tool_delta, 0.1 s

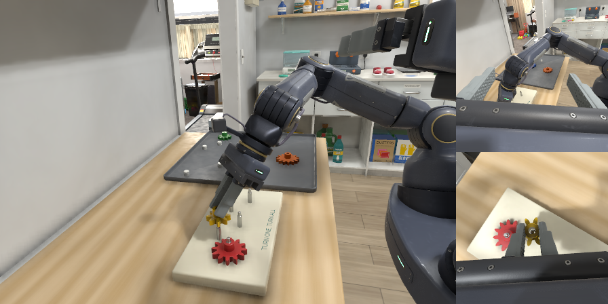R -31 323 530, -53 82 -21, -37 0 93, 20. L 188 32 360, -16 13 98, 97 20 13, 110. Camera 424, -1 36 93, 100 4 0

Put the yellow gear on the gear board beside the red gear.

R499500502500500500480 L500500500500500500500
